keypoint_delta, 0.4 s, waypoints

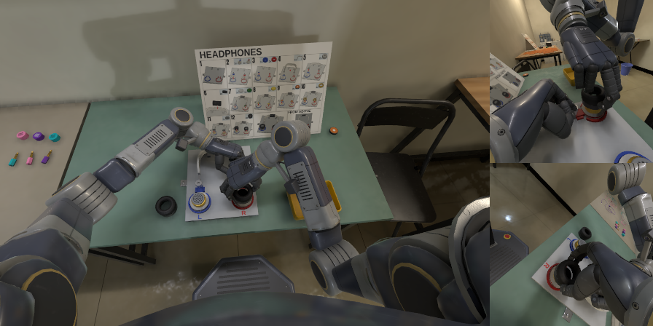R -5 587 244, 0 100 0, -96 0 -26, 50, tips 15 15 124, 24 80 125, 6 80 125, -10 43 56, -22 42 51. L -22 608 301, 29 78 -55, -95 28 -10, 0, tips 21 -44 80, 17 -50 125, 6 -43 74, -10 -41 66, -22 -39 59. Base. Head -5 60. Camera 1456, 0 87 50, 100 0 0

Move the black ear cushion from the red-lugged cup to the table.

R547487511486499495514499503t502532492i498483497m500483496r500499500l500500500 L503483498495501501495502501t500500500i497490502m500500500r500500500l500500500 B500500500 E500499
